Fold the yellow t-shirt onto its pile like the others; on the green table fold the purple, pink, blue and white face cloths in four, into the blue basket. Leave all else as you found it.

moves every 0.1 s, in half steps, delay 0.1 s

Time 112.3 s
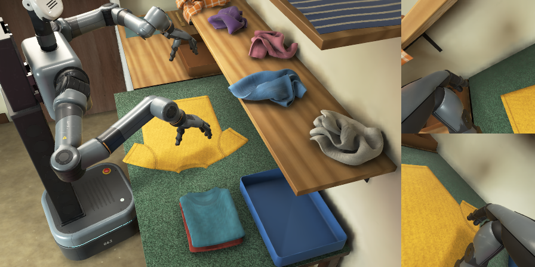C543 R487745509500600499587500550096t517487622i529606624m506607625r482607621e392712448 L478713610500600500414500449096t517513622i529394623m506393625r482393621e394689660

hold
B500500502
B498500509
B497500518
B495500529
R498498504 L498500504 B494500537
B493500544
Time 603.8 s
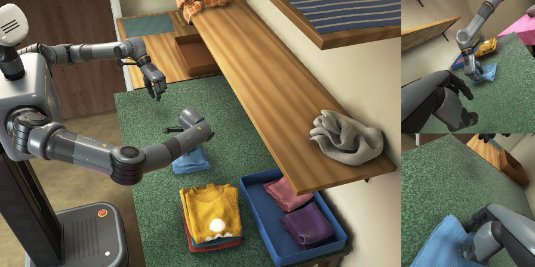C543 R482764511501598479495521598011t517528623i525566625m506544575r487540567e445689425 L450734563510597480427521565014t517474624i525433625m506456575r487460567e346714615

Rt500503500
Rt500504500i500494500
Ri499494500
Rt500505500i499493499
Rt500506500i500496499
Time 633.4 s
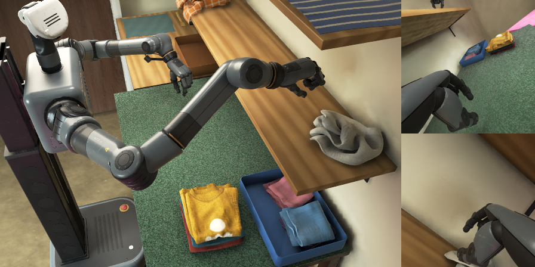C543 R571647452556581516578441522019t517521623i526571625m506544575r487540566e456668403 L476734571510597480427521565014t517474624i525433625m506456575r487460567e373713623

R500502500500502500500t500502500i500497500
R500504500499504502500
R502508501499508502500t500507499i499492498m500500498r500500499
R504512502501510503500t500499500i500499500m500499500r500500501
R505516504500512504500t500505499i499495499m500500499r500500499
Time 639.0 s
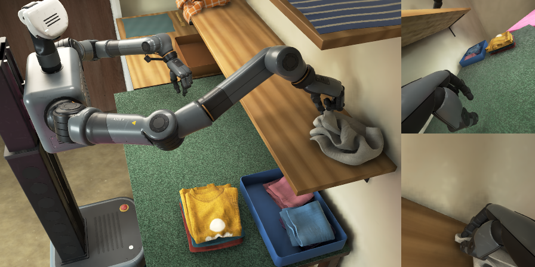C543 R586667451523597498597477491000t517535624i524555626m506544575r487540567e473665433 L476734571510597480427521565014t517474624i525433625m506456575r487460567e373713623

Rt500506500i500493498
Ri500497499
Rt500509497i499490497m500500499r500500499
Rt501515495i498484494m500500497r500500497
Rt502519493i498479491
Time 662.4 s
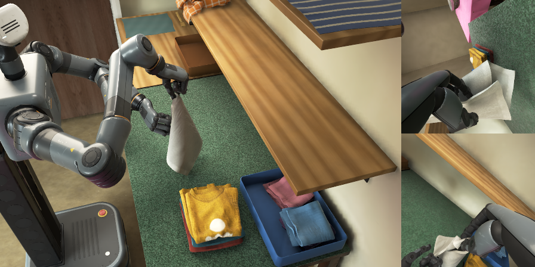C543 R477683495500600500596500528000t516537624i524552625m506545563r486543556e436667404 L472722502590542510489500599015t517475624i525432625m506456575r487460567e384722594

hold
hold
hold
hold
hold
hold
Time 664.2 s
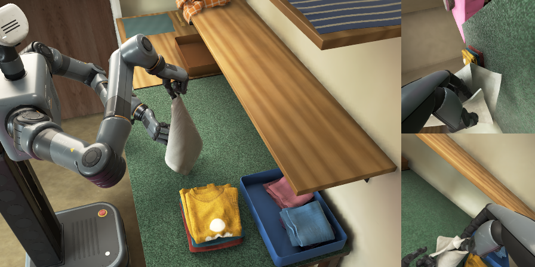C543 R477683495500600500596500528000t516537624i524552625m506545563r486543556e436667404 L472735503590542510489500599015t517475624i525432625m506456575r487460567e378728593

L500502500
hold
hold
hold
hold
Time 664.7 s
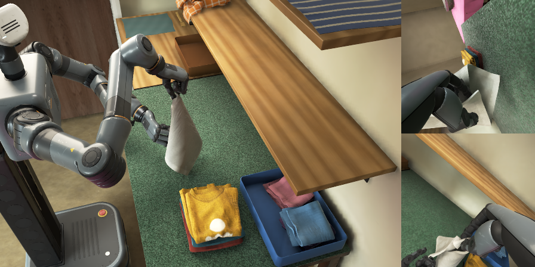C543 R477683495500600500596500528000t516537624i524552625m506545563r486543556e436667404 L472737503590542510489500599015t517475624i525432625m506456575r487460567e377729593

hold
hold
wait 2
L499502497t500498500
L500506496t500494500i500504500
L500506494
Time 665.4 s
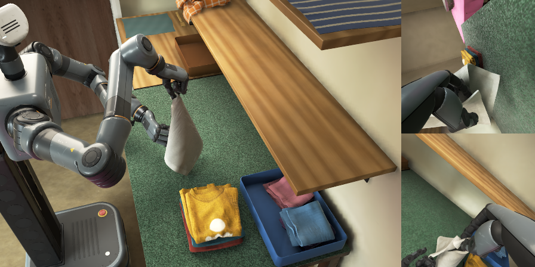C543 R477683495500600500596500528000t516537624i524552625m506545563r486543556e436667404 L472737503590542510489500599015t517475624i525432625m506456575r487460567e377729593

L500506494t500495500i500504500
L500506494t500495500i500504500
L500506494t500496500i500504500
Lt500495500i500504500
Lt500495500i500505500
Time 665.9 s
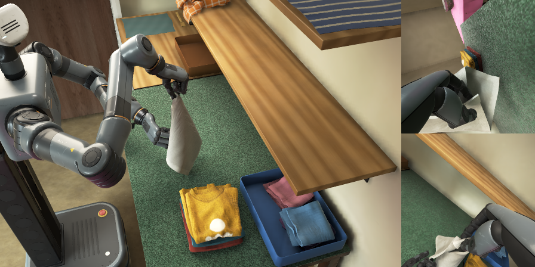C543 R477683495500600500596500528000t516537624i524552625m506545563r486543556e436667404 L472739501590542510489500599004t517467624i525438625m506456575r487460567e378730591

Lt500495500i500504500
Lt500495500i500505500
Lt500495500i500505500
Lt500495500i500505500
Lt500494499i499506499
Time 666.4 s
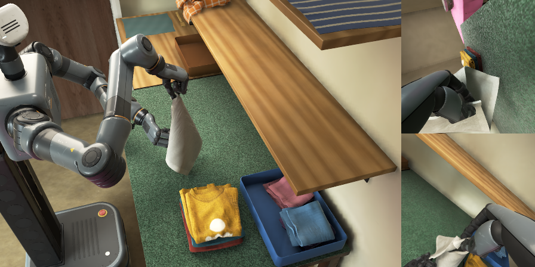C543 R477683495500600500596500528000t516537624i524552625m506545563r486543556e436667404 L472739501590542510489500599000t517461624i524444625m506456575r487460567e378730591

Lt500493499i499508499
Lt500494498i499506498
Lt501487496i499512496m500500498r500499498
Lt502481493i498518493m500500497r500500497
Lt503479493i499520492m500500497
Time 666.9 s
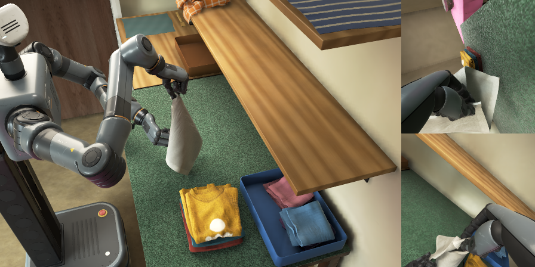C543 R477683495500600500596500528000t516537624i524552625m506545563r486543556e436667404 L472739501590542510489500599000t516460625i524445626m506456574r487460566e378730591

Lm500500497r500500497
Lt504480493m500500497r500500497
Lm500500497r500500497
Lm500500497r500500497
Lm500500497
Lm500500497r500499497
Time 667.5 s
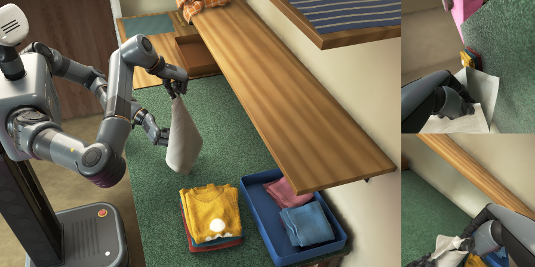C543 R477683495500600500596500528000t516537624i524552625m506545563r486543556e436667404 L472739501590542510489500599000t515459624i524446626m506456568r487460560e378730591

Lm500500497
Lm500500497
L499500502m500499498r500499499
R498500499 L498498506m500499498
R497500497502498501500 L496496509501500503500r500499499
R497500497504498502500 L493494512502502505500r500499499
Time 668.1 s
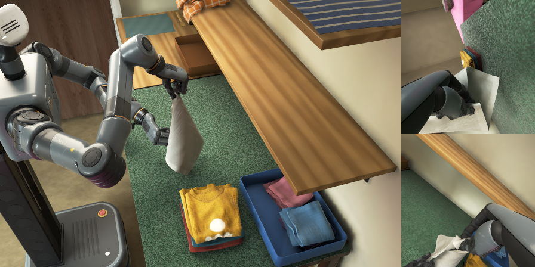C543 R477683495500600500596500528000t516537624i524552625m506545563r486543556e436667404 L472739501590542510489500599000t515459624i524446626m506455564r487458557e377730591

R496500494504500502500 L491492516502502505500
R494502493506498502500e487498484 L492490520504502506500
R494502493508498501500e482494480 L488488523503502508500
R494502493508498501500 L487486527504502510500
R493504491507498503500 L485484531504502510500
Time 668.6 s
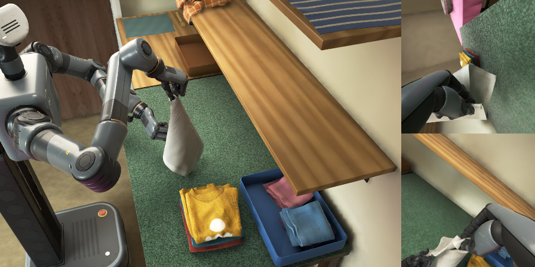C543 R476683494498600505596500529000t516537624i524552625m506545563r486543556e433666400 L470736506588547509491497600000t515459624i524446626m506455563r486457556e378724598

R491504490509498504500 L485482531504504510500
R493504491509498504500 L485480531504504510500
R493504491509496504500 L484480528506502511500
R491506490509496504500 L484480528506502511500
R493506491509498504500 L484478528505504513500
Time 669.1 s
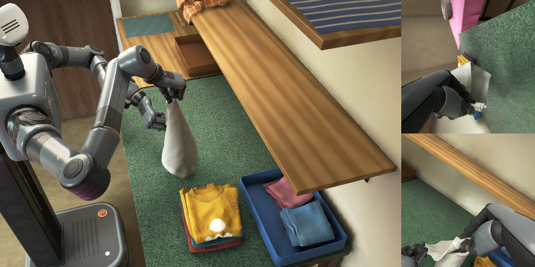C543 R474684492495599514595500532000t516537624i524552625m506545563r486543556e427667394 L465732514583555509494492599000t515459624i524446626m506455563r486457556e378712607

R493506491509498504500 L485476526505502513500
R493504491509498504500 L486476524506502511500
R493506491509498504500 L486478524506502511500
R494508489509498504500 L486476524505502513500
R492506488509498504500 L485474522505500513500
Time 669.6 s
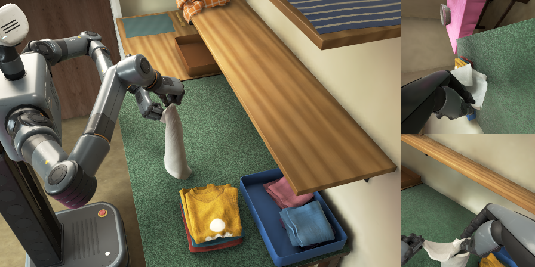C543 R472686489492597522594500534000t516537624i524552625m506545563r486543556e420666388 L461726522577563510498486599000t515459624i524446626m506455563r486457556e377698614

R491506490509496504500 L486472523508500512500
R492508493509496504500 L485472520506502511500
R493508491509498504500 L486472518505502513500
R493508491509498504500 L488470519505502513500
R493510491509498504500 L487470516507502514500
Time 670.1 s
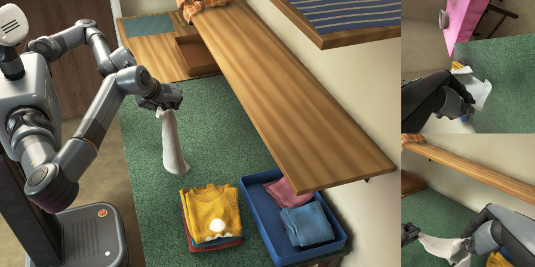C543 R470688487488594530593500536000t516537624i524552625m506545563r486543556e412662383 L457718528569571513501480598000t515459624i524446626m506455563r486457556e376686617

R492510493509498504500 L488468514508500512500
R493510491509498504500 L488466513508500512500
R493510491509498504500 L488466513508500512500
R491510490509498504500 L488466513506500511500
R491510490509498504500 L489466511507500509500
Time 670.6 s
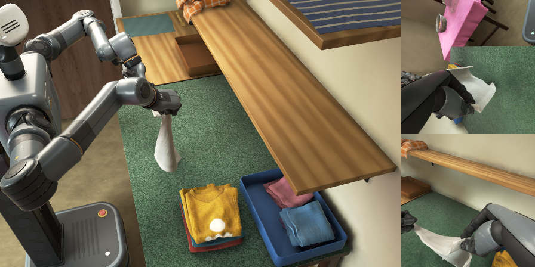C543 R468691485484591538592500538000t516537624i524552625m506545563r486543556e402655381 L453709532561577518505474596000t514458624i524446626m506455563r486457556e376677617

R493512491509498504500 L488464508509500510500
R492512493507498503500 L491466507507500509500
R494510493507498503500 L493470506505500509500
R496508494507498503500 L493472506505500509500
R496506494506500502500 L494476504506500507500
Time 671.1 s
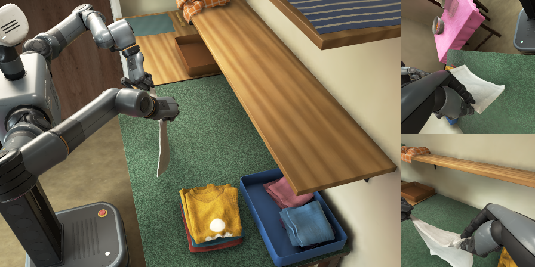C543 R465694483480587545592500540000t516537624i524552625m506545563r486543556e394648381 L450700534554581523508469595000t514458624i524446626m506455563r486457556e378671616

R496506494504500502500 L495480502504500506500
R497504497504498502500 L496486500
R498502499 L497490501501500503500
R498502499
hold
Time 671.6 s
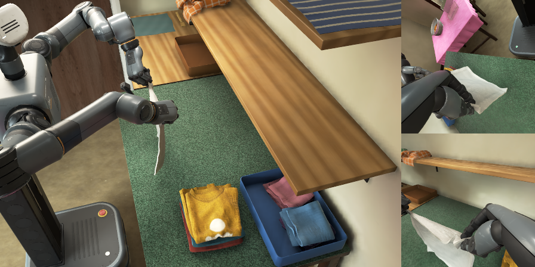C543 R464695482478585548591500541000t516537624i524552625m506545563r486543556e392646382 L448695535550583525509466594000t514458624i524446626m506455563r486457556e380668615

hold
hold
hold
hold
hold
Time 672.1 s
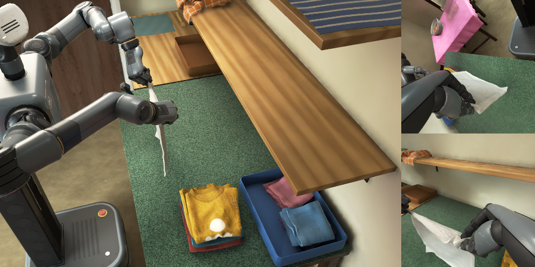C543 R464695482478585548591500541000t516537624i524552625m506545563r486543556e391646382 L448695535550583525509466594000t514458624i524446626m506455563r486457556e380668615

hold
hold
hold
hold
hold
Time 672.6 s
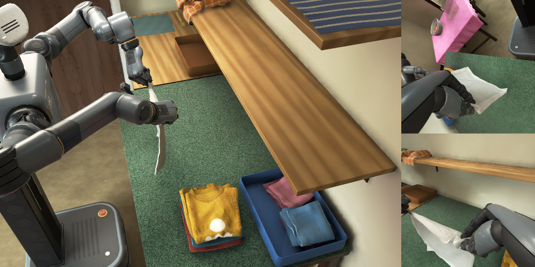C543 R464695482478585548591500541000t516537624i524552625m506545563r486543556e391646382 L448695535550583525509466594000t514458624i524446626m506455563r486457556e380668615

hold
hold
hold
hold
hold
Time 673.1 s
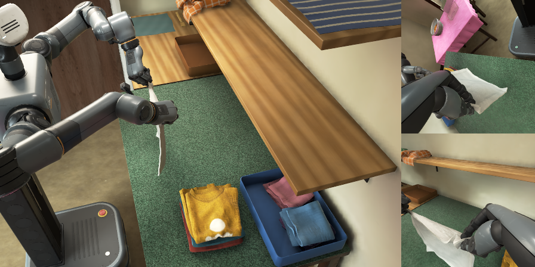C543 R464695482478585548591500541000t516537624i524552625m506545563r486543556e391646382 L448695535550583525509466594000t514458624i524446626m506455563r486457556e380668615

hold
hold
hold
hold
hold
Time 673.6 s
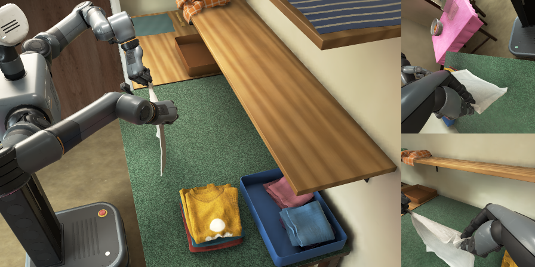C543 R464695482478585548591500541000t516537624i524552625m506545563r486543556e391646382 L448695535550583525509466594000t514458624i524446626m506455563r486457556e380668615

hold
hold
hold
hold
hold
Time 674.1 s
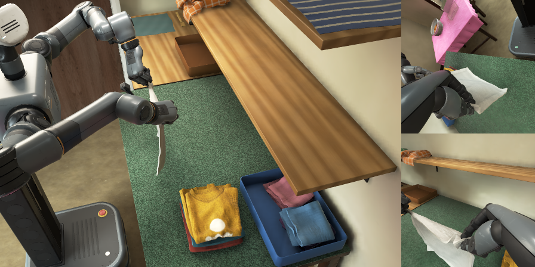C543 R464695482478585548591500541000t516537624i524552625m506545563r486543556e391646382 L448695535550583525509466594000t514458624i524446626m506455563r486457556e380668615

hold
hold
hold
hold
hold
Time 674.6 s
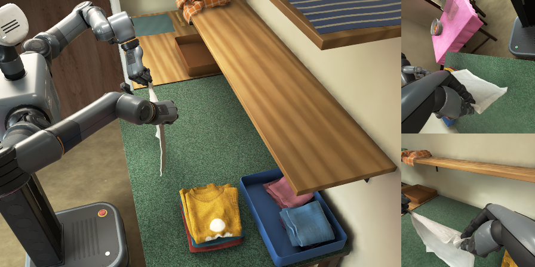C543 R464695482478585548591500541000t516537624i524552625m506545563r486543556e391646382 L448695535550583525509466594000t514458624i524446626m506455563r486457556e380668615

hold
hold
hold
hold
R510514502500498500500 L506510502
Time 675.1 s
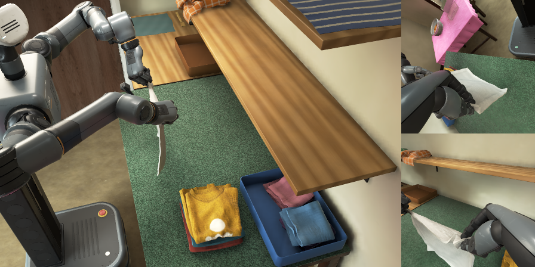C543 R464695482478585548591500541000t516537624i524552625m506545563r486543556e391646382 L448695535550583525509466594000t514458624i524446626m506455563r486457556e380668615

R521530506500496500500 L512520503
R527538507500496500500 L514524503
R527538507500496500500 L516522504
R529536508501494498500 L526520506
R535534510502494496500 L537522511
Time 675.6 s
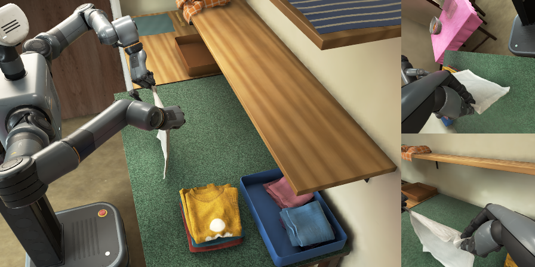C543 R470703483477585547590500544000t516537624i524552625m506545563r486543556e400654381 L451700536550583525509466594000t514458624i524446626m506455563r486457556e381670615

R541536510502494494500 L542522513
R543536511502494494500 L545524512
R535534510502494496500 L539528511
R527532509502494496500 L531532508
R522530509500494496500 L527534509
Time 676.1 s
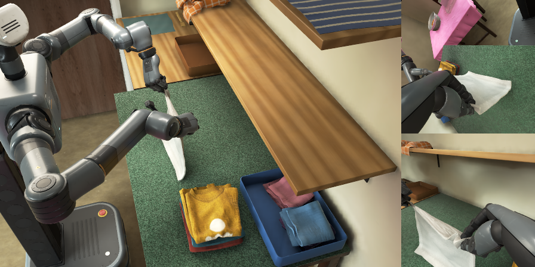C543 R480713486476585547587497549000t516537624i524552625m506545563r486543556e411670382 L462707539549583525510466594000t514458624i524446626m506455563r486457556e385674612

R524530510499494497500 L527534509
R527530509499494497500 L529534508
R526532506500494496500 L531534508
R526532506500494496500 L529534508
R525530508499496497500 L529534509
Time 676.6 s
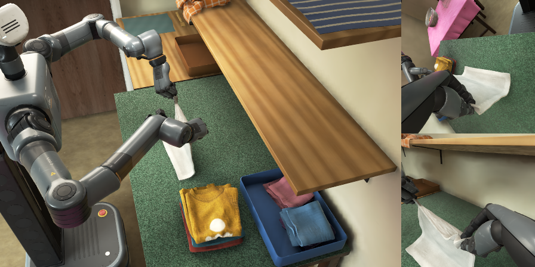C543 R487722488476586546583494555000t516537624i524552625m506545563r486543556e418680385 L471717541549583525509466594000t514458624i524446626m506455563r486457556e388679610

R524530510499496497500 L529534508
R524530510502494496500 L529536508
R525530508502494496500 L529534508e510510491
R526530506499494497500 L529534509e510508491
R525532508499494497500 L529534509
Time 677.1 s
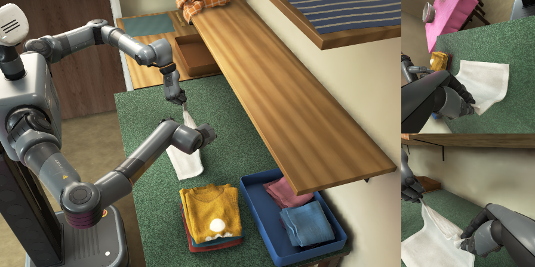C543 R494731490476586544580492559000t516537624i524552625m506545563r486543556e423688390 L479727544549583525509466594000t514458624i524446626m506455563r486457556e391683608

R525532508500494496500 L529534508
R527530509500494496500 L529536508
R527530509500496496500 L529534508
R525530508500496496500 L529534508
R523528507499494497500 L527532509
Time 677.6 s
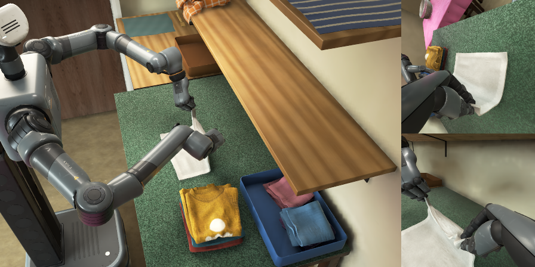C543 R501740492476587542577490564000t516537624i524552625m506545563r486543556e428695397 L487736546549583525510466594000t514458624i524446626m506455563r486457556e395688604

R513518505 L517520505
R504506502
hold
hold
hold
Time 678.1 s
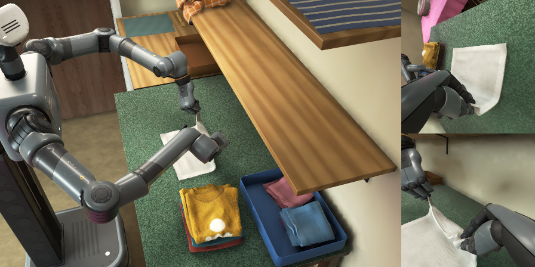C543 R505744493476588541575490566000t516537624i524552625m506545563r486543556e430698400 L491741547550583525509466594000t514458624i524446626m506455563r486457556e397690602

hold
R493498495500494496500 L489498495501500498500
R486496492497486492500 L476496490
R482494491495484491500 L470496490503502499500
R481496492497484492500 L473496491
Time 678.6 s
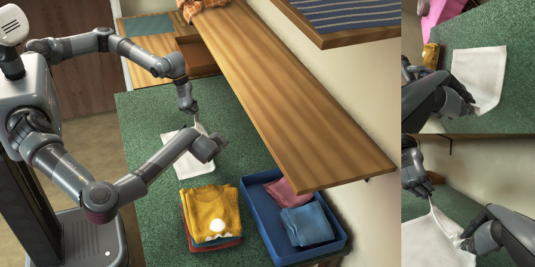C543 R503744492477589539571488569000t516537624i524552625m506545563r486543556e429697399 L489741546550583525509466593000t514458624i524446626m506455563r486457556e395690603

R482496491497484492500 L474498489501500498500
R482498491497484492500 L474498489501500498500
R479502489496482490500 L470502488503502499500
R474504489496480488500 L465508486
R475506488496478488500e490492487 L462512487503502499500
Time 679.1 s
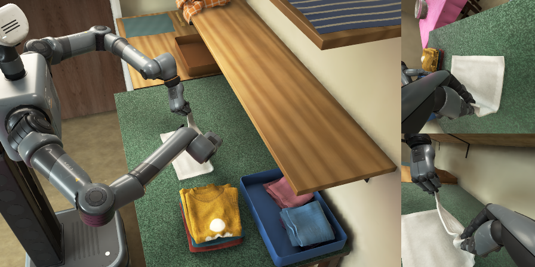C543 R498743489479592532558486580000t516537624i524552625m506545563r486543556e428697397 L481740543552581526510464593000t514458624i524446626m506455563r486457556e392690606

R475508488496478488500 L464510488
R474508489496478488500 L464510488503502499500
R475510488496478488500 L464512488503502499500
R475514488496480488500 L469516487503502497500e487498510
R479516489498482488500 L472520489503504497500e491504505
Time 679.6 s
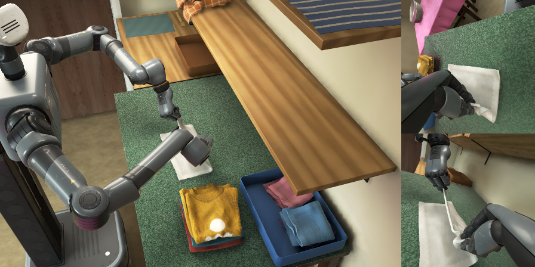C543 R491746486485596525538483591000t516537624i524552625m506545563r486543556e425696394 L471743540553580527511461592000t514458624i524446626m506455563r486457556e388691609

R480518490499484491500 L474522489503504497500e490512504
R480518490499484491500 L473524491
R479518487497484490500 L473522491502502496500
R479518487498484488500 L474522489
R480520490499486491500 L476526490501502498500
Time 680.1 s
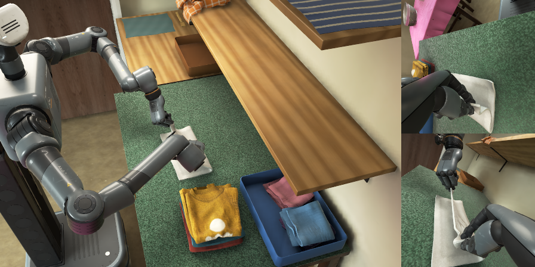C543 R486751483491597521521481596000t516537624i524552625m506545563r486543556e422697391 L464749537557578528512459590000t514458624i524446626m506455563r486457556e385694611

R483522493499488491500 L476528490
R483524493499488491500 L478528491
R485522494499488493500 L478526491
R491514496500492496500 L484516496
hold
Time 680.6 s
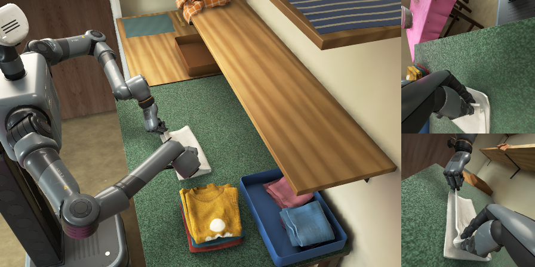C543 R481757480497598519508481598000t516537624i524552625m506545563r486543556e419698389 L457757534557577528513458590000t514458624i524446626m506455563r486457556e382698611

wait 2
L500500500
hold
L500500500
Rt502511495i499489495m500499503r500499502 Lt504489496i499511495m500501503r500501502
Rt501498498i500504499m500498507r500499505 Lt503504499i500497499m500502507r500501505
Rt501489499i501517501m500501508r500498509 Lt503515499i502485500m500499508r500502509
